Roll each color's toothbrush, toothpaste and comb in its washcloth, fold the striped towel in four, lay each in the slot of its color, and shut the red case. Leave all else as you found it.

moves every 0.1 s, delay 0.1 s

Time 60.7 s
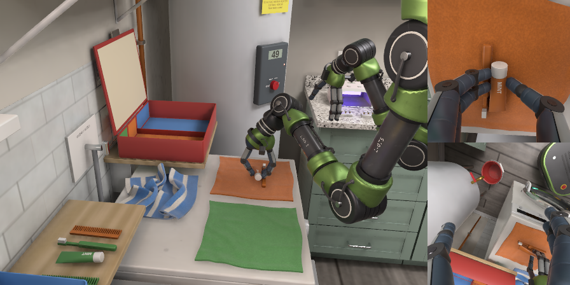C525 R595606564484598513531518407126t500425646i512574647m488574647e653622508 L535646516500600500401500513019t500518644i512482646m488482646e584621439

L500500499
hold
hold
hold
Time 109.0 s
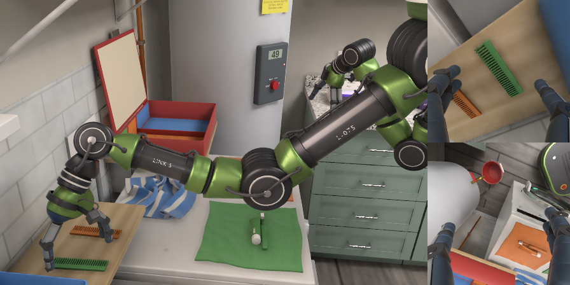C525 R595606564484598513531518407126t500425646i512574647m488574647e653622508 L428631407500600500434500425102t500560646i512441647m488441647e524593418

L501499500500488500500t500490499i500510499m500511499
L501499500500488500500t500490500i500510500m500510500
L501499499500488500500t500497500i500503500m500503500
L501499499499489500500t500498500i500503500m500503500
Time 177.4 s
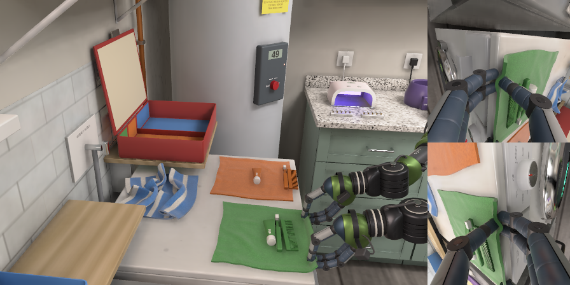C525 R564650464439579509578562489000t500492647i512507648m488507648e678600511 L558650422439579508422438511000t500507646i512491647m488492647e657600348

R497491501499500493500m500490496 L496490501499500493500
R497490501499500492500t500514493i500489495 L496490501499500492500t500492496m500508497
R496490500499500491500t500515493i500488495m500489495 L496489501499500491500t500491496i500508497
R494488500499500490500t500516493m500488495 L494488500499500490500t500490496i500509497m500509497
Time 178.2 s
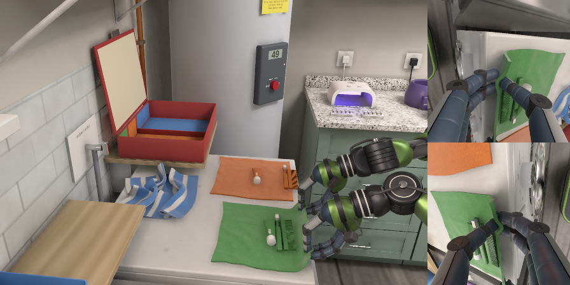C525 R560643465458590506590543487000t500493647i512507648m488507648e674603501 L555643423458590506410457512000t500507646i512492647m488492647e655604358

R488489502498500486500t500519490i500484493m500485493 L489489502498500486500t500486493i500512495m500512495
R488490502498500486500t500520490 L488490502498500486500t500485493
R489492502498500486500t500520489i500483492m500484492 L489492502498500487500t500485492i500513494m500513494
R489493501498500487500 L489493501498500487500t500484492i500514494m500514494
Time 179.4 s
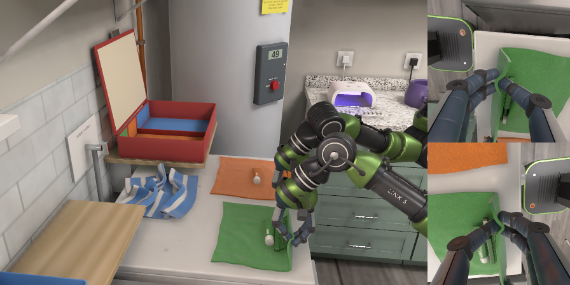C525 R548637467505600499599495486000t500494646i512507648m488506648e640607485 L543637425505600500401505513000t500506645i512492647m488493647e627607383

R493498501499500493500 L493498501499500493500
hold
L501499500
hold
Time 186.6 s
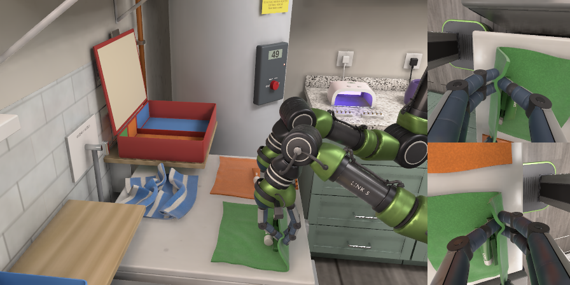C525 R542637467525597497596475487000t500494646i512507648m488506648e626605483 L537637426525597496404525513000t500506645i512492648m488493647e613605389

R489502501498500489500 L489502501499500489500
R490502502498500489500 L491502501499500489500
R490503501499500490500 L490502501499500489500
R490503502499500490500 L490503502498500490500
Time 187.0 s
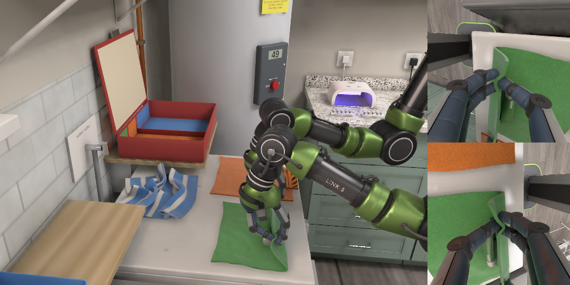C525 R539638468538592495592462487000t500494646i512508648m488506648e616602482 L533638426538592495409538513000t500506645i512492648m488493647e604602392

R490504502499500490500 L490504501498500490500
R490504502499500490500 L491505501499500491500
R491504501499500491500 L491505501499500491500
R492505501498500491500 L492505501499500491500
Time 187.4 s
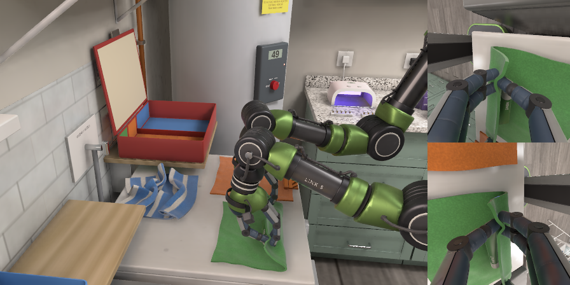C525 R535640468549587494586451488000t500494646i512508648m488507648e608598482 L530640427549587493414549512000t500506645i512492648m488493647e596598395

R492505501498500491500 L492505501499500491500
R492506501499500491500 L492506501499500491500
R492506501499500492500 L491506501499500492500
R492508501499500492500 L492507501499500492500
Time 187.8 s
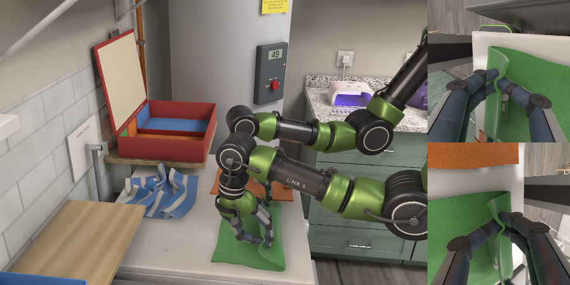C525 R532642469558581492580441489000t500494646i512508648m488507648e600594481 L527642427559581492420559511000t500506645i512492648m488493647e588594397

R493507501499500493500 L493507501499500493500
R496505501 L496505500
R499501500500500498500
Rt500519490 L501499500500500500500
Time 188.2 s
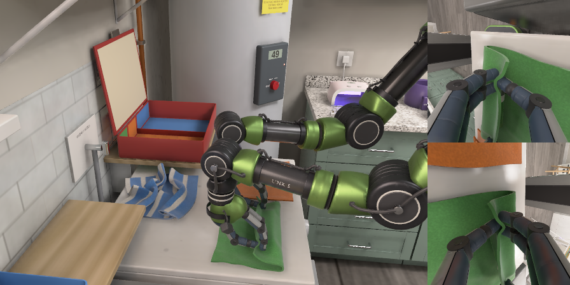C525 R530644469564577491576436490000t500494646i512508648m488507648e595590481 L525644427564576491424565511000t500505645i512492648m488493647e583590398

hold
R501499500
hold
hold
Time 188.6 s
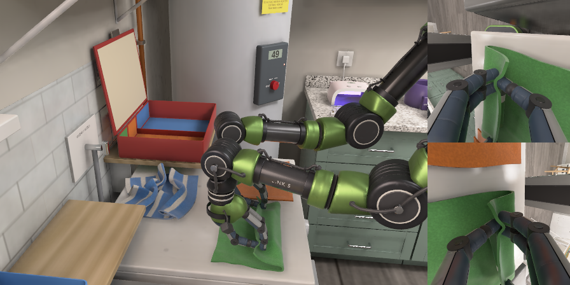C525 R530644469564576491576436489000t500494646i512508648m488507648e594590481 L525644427564576491424564511000t500505645i512492648m488493647e583590398

hold
hold
hold
R498501501499500498500 L498500500500500498500
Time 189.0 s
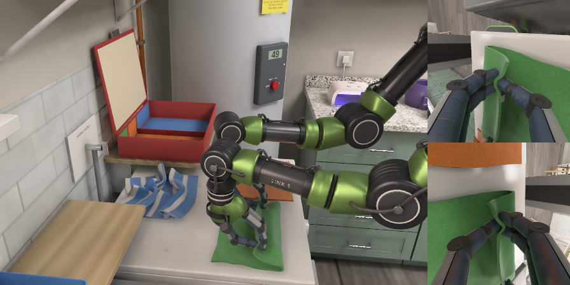C525 R530644469564576491576436489000t500494646i512508648m488507648e594590481 L525644427564577491424564511000t500505645i512492648m488493647e583590398

R495502501499500496500 L495502500499500496500
R493503502499500495500 L492503500499499494500
R493504501499500495500 L493504500499499495500
R494504501499500496500 L494503500499500496500
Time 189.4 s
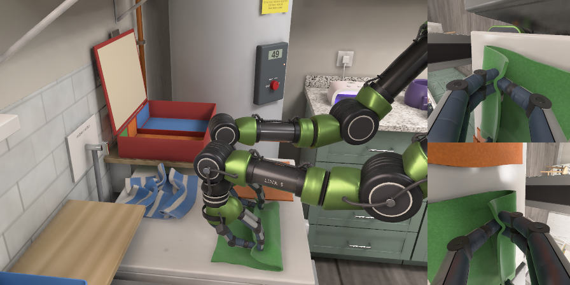C525 R528645469568573491572431490000t500494646i512508648m488507648e589586481 L522645427568572491428569510000t500505645i512492648m488493647e578586400

R496503501500500497500 L496503500500500497500
R498503501500500497500 L497503500500500497500
R498503501 L498503500
L498502500
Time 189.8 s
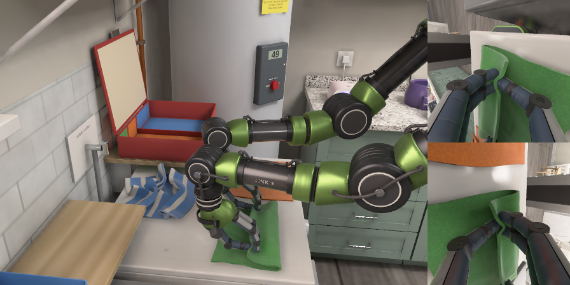C525 R527646470571570490569428491000t500494646i512508648m488507648e585583481 L521646428571570491431572509000t500505645i512492648m488493647e574582401

L499501500500500500500
R501500500500500500500 L501500499
hold
hold
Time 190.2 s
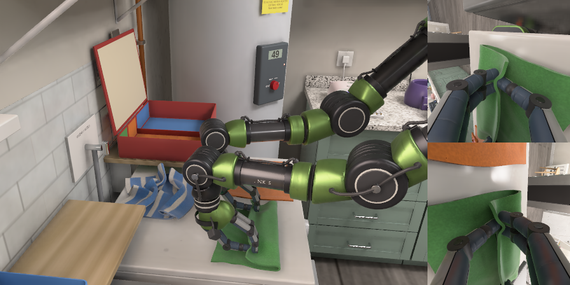C525 R526647470571570490569428491000t500494646i512508648m488507648e584582481 L520647428571570491431572509000t500505645i512492648m488493647e573582401

hold
hold
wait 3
R502498500t500517491i500484492m500486493 L501498500t500486493i500514493m500513494
R502497500t500509495i500490495m500491496 L501497500t500494497i500508496m500507497
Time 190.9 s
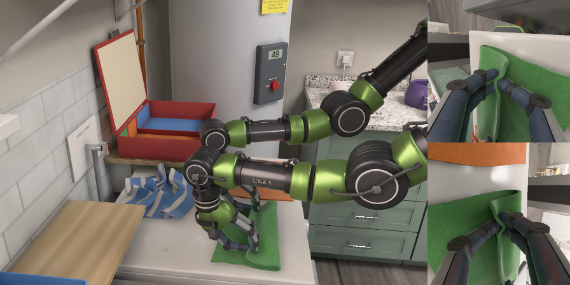C525 R526647470571570490569428491000t500494646i512508648m488507648e584582481 L520647428571570491431572509000t500505645i512492648m488493647e573582401

R502496500t500496499i500502498m500503498 Lt500505500i500499498m500498499
R501496500t500497500i500500499m500501499 L501496500t500506501i500499499
R501496500t500489500i500507499m500509499 Lt500511501i500493499m500492499
R500496500t500493500i500504499m500505500 L501496500t500508501i500495500m500494500
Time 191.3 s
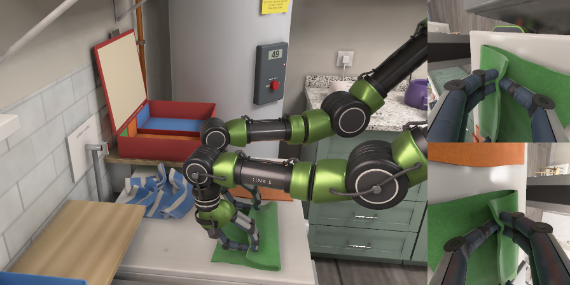C525 R526646470571570490569428491003t500489646i512510647m488510647e585582481 L520646428571570491431572509005t500512645i512490646m488490646e573582401

R500496500t500491500i500508499m500508500 L500497500t500507500i500493500m500493500
R499496500t500497500i500504500m500503500 L499496500
R498497501500500501500t500496500i500506500m500505500 L497496500500500501500t500503500i500495500m500496500
R497496501500500502500t500496500m500504500 L496496500t500503500i500496500m500496500
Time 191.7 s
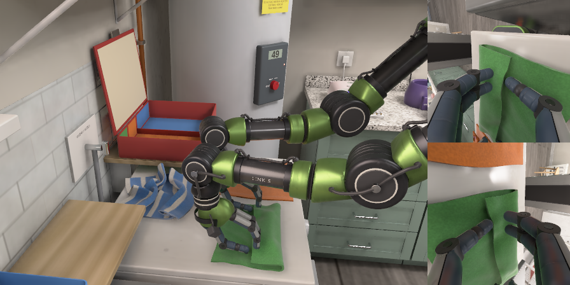C525 R525645470571570490569428491018t500482646i512517646m488516647e584582481 L520645428571570491431572509019t500519646i512483646m488483646e573581401

R496496501500500503500i500504500m500504500 L496495500500500503500t500503500i500497500
R496495500501500503500t500496500i500504500m500504500 L496494501500500503500t500504500i500496500m500496500
R496494500501500504500 L497493501500500504500
R496492500501500505500t500497500i500503500m500504500 L496493501501500505500t500503500i500497500m500497500
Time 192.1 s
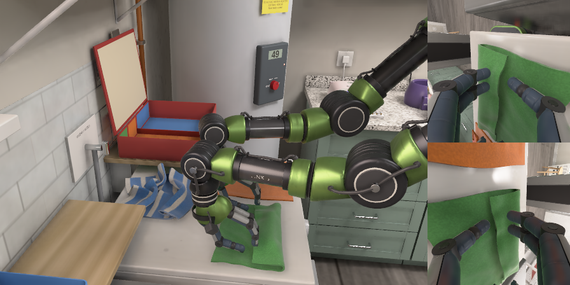C525 R524644470568572491572431490027t500477646i512521646m488521647e584582481 L518643428569572491429569509027t500523646i512478646m488479646e573581401

R496492501501500506500 L496492500501500506500i500498500m500498500
R496491501501500507500t500497500i500503500m500503500 L495492500501500507500t500503500i500497500m500497500
R495490501501500508500t500498500 L495491501501501508500t500502500i500498500
R495490501501500509500t500498500i500503500m500502500 L495490501501501509500t500502500i500497500m500497500
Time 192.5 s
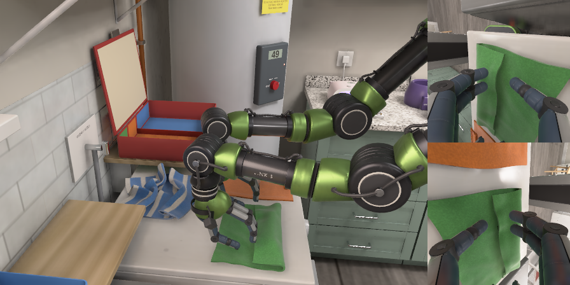C525 R521641470562578492577437489033t500474646i512524646m488524647e587584481 L515641428563577491423563510033t500526646i512476647m488476646e575583401

R494490501501500510500 L495489501501500510500
R495489501501500510500 L495489501501500510500i500499500
R497492500501500507500 L496492501501500507500
R499495500 L499496500
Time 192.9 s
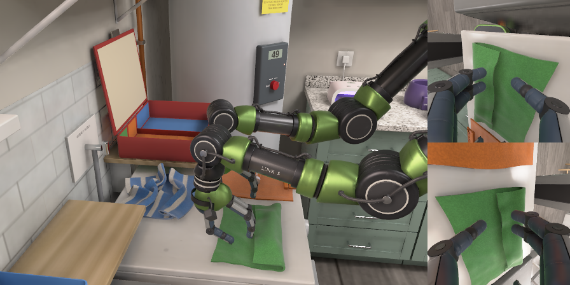C525 R519638471553584493584447489036t500473646i512526646m488526647e590587481 L513638429553584492417554511036t500527646i512474647m488474646e579587400

hold
hold
hold
R504496496500500504500t500497500i500502500m500503500 L502495496501498504500
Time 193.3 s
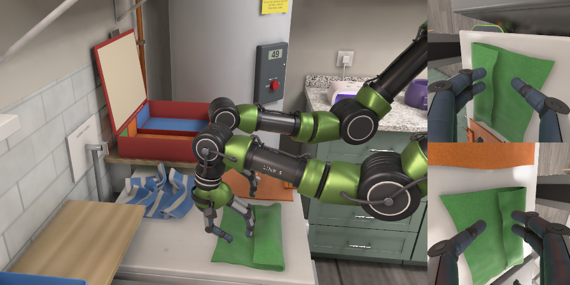C525 R519638471553585493584447489036t500473646i512526646m488526647e591587481 L513638429553584492416554512036t500527646i512474647m488474646e579587400

R507492492501500508500t500496500i500504500m500504500 L504491491501496507500
R510491489502500511500t500496500m500504500 L506489487501495510500
R511490488502500511500t500497500i500503500m500503500 L507489486501495510500
R511492489501500511500t500497500i500503500m500503500 L507490486501495510500
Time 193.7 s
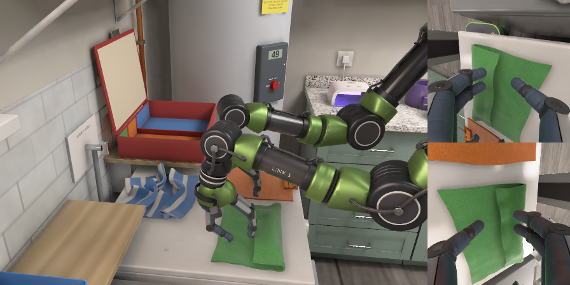C525 R521635468543590494589457488044t500469646i512530647m488530647e597592480 L514635425544590496411545508036t500527646i512474647m488474646e585592397

R510493489501500510500t500496500i500504500m500504500 L506490486501494510500
R510495489501500510500 L507491486500494510500
R510495489501500509500t500497500i500504500m500504500 L508491486500494509500
R510496489501500509500t500497500 L509492486500494509500
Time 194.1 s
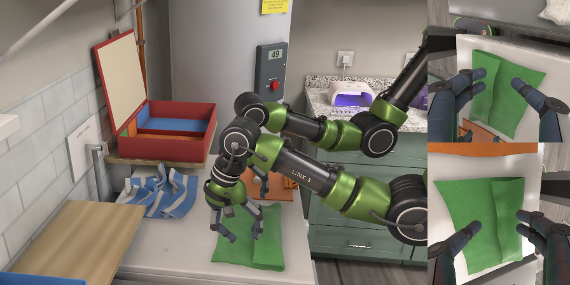C525 R524633464531595495594468487051t500465646i512534646m488534647e605597479 L516632421533594500406533502036t500527646i512474647m488474646e592597393

R511497489501500508500t500497500i500503500m500503500 L510492485500493509500
R511499488501500508500 L510493485500493509500
R511499488501500508500t500498500i500503500m500503500 L511494484499493509500t500501500i500499500
R511500488501500507500t500498500i500502500m500502500 L512494484499493509500
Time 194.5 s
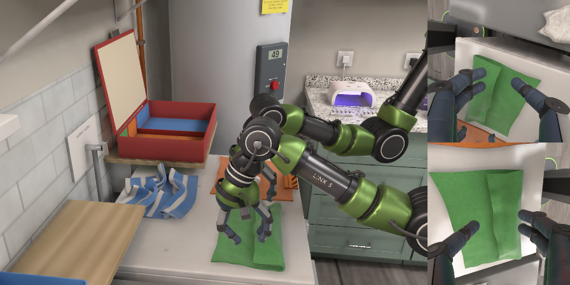C525 R527633460522598497597478487057t500462646i512536646m488536647e612600479 L518629415522597502403523494036t500527646i512474647m488474646e600601390

R511501488501500507500t500498500i500502500m500502500 L513494483499493508500t500502500m500499500
R512502488501500507500t500498500m500502500 L514494483499493508500i500499500
R512503488501500507500t500498500i500502500m500502500 L515495483498493508500t500502500i500498500m500498500
R512504488501500506500 L517495483498492508500m500498500
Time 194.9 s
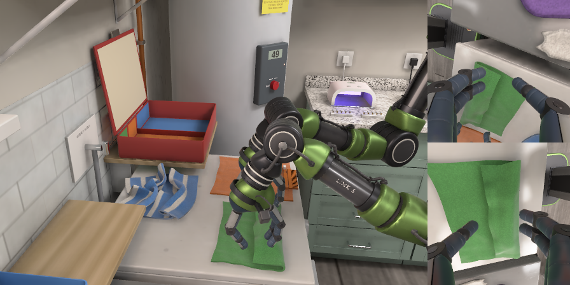C525 R531633456513599498598487487061t500460646i512538646m488539647e619603478 L523628409512599502402512485039t500529646i512473647m488473646e609604386

R512504488501500506500t500498500i500502500m500502500 L518495482498492508500t500502500i500497500m500497500
R512506488501500505500 L519495481498492508500i500498500
R512506488500500505500i500502500m500502500 L520496481498492508500t500503500i500497500m500497500
R513507488500500505500t500499500 L521496481498491507500i500498500
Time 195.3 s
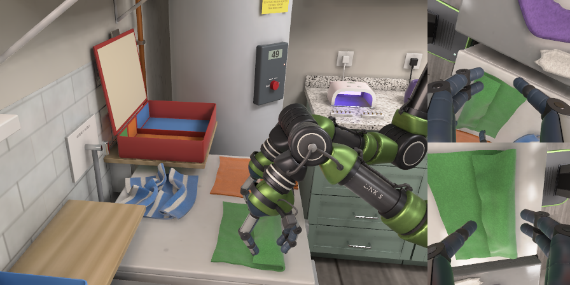C525 R534635451507600499599493486065t500459646i512540646m488540647e625604478 L529626403502600501403502475044t500531646i512470647m488470647e619607383

R513508488500500505500t500499500 L521497481498491507500t500503500i500497500m500497500
R513509487501500504500i500501500 L522497480497491507500
R512509488501500504500 L521497481497491507500
R509507492 L516498487
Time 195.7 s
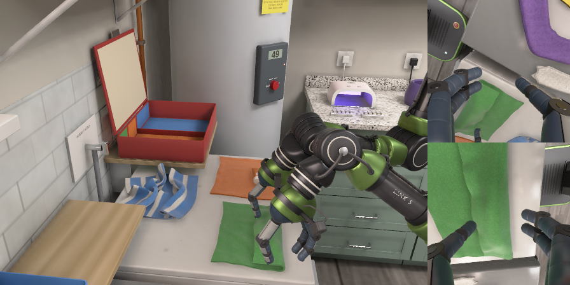C525 R538639447501600500599499486066t500458646i512541646m488541647e631606479 L536625396493600498407493465049t500534646i512467647m488467646e630608379

hold
hold
hold
hold
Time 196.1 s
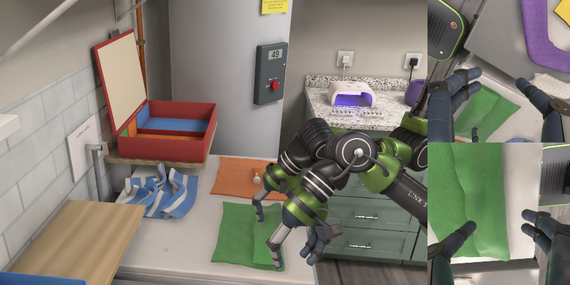C525 R539640446500600500599500486066t500458646i512541646m488541647e632606479 L537625394492600497408491462049t500534646i512467647m488467646e633608379

R501502500 L501499500
R501505500
R500507500
R499508500
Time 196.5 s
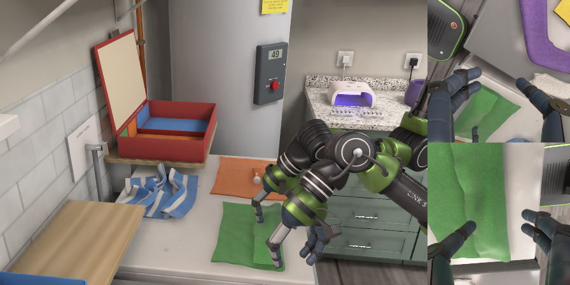C525 R539641446500600500599500486066t500458646i512541646m488541647e632606479 L538625394492600497408491462049t500534646i512467647m488467646e633608379

R499507500
R499507501
R498506501
R498506501
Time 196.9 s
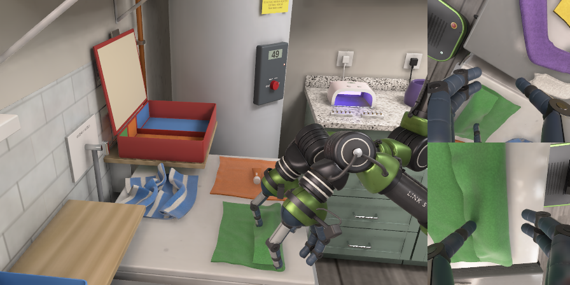C525 R538644446500600500599500486066t500458646i512541646m488541647e632606480 L537625394492600497408491462049t500534646i512467647m488467646e633608379

R497506501
R496506501
R496506501
R496506501
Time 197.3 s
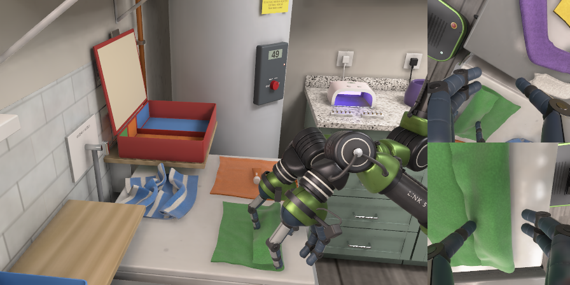C525 R537646446500600500599500486066t500458646i512541646m488541647e631606479 L537625394492600497408491462049t500534646i512467647m488467646e633608379

R496506501
R495506500
R496504500
R497503500t500499500
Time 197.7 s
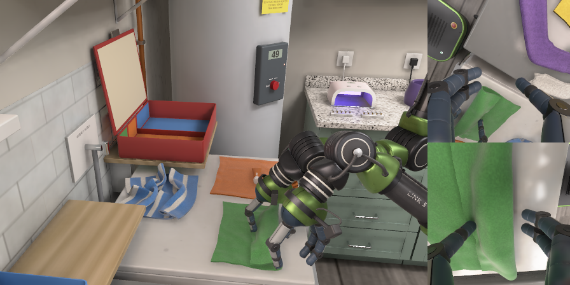C525 R535648446500600500599500486066t500458646i512541646m488541647e630606479 L537625394492600497408491462049t500534646i512467647m488467646e633608379

R498502501
hold
R499500501
hold
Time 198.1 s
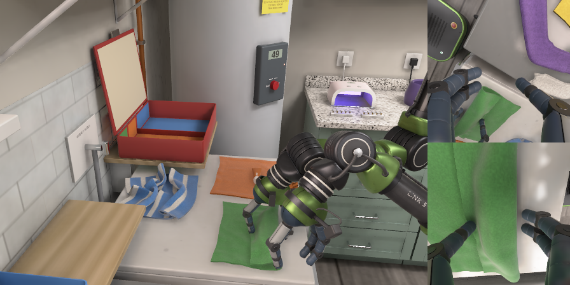C525 R534649446500600500599500486067t500457646i512541646m488541647e630605479 L537625394492600497408491462049t500534646i512467647m488467646e633608379

hold
hold
R501500500t500504500i500496500m500496500
Rt500503500i500498500m500498500
Rt500507500i500495500m500495500
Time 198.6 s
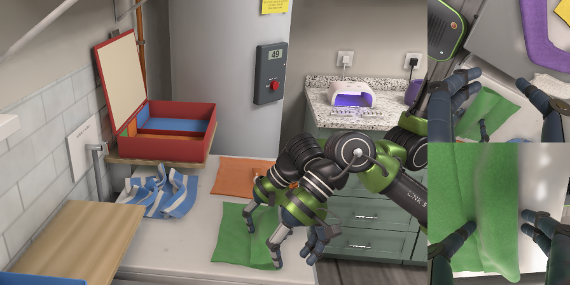C525 R534649446500600500599500486063t500460646i512539646m488539647e629605479 L537625394492600497408491462049t500534646i512467647m488467646e633608379

Rt500502500i500499500m500499500
Rt500506499i500495499m500495499
Rt500507500i500493500m500493500
Rt500512500i500488500m500488500
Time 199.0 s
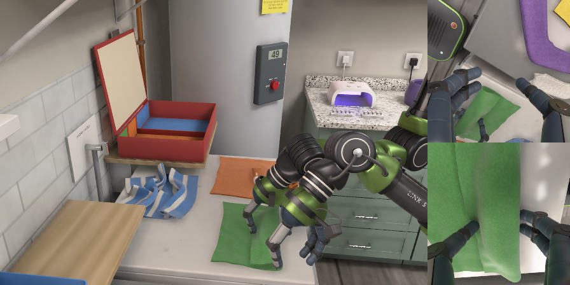C525 R534649446500600500599500486053t500465645i512535646m488534646e629605479 L537625394492600497408491462049t500534646i512467647m488467646e633608379

Rt500512500i500489500m500488500
Rt500512500i500489500m500488500
Rt500503500i500499500m500498500
Rt500508498i500495499m500494499
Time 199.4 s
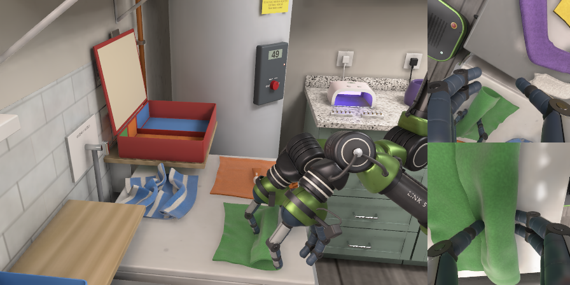C525 R534649446500600500599500486041t500470647i512528647m488528648e630605479 L537625394492600497408491462049t500534646i512467647m488467646e633608379

Rt500513496i500490498m500490497
Rt500515496m500488497
Rt500514496i500489498
hold
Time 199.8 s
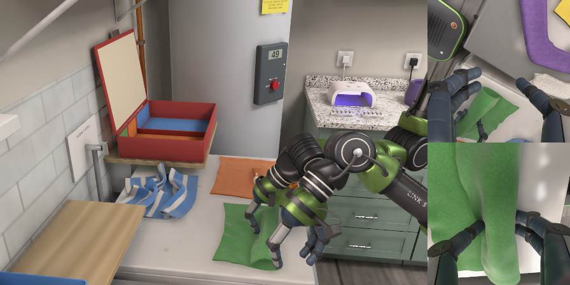C525 R534649446500600500599500486040t500472646i512528647m488528647e629605479 L537625394492600497408491462049t500534646i512467647m488467646e633608379

hold
R501497501499500498500
R500494501499500496500
R499491501499500494500
